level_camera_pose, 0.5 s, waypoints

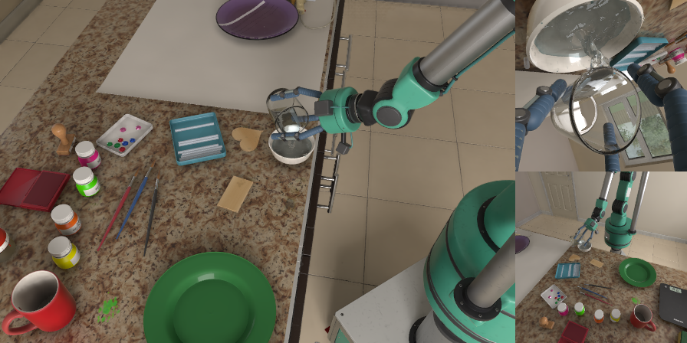R 48 763 796, -76 51 41, -32 25 -91, 93. Camera 864, -1 77 63, 100 2 0
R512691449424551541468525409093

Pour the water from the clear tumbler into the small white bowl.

R512692447420544542476540411074
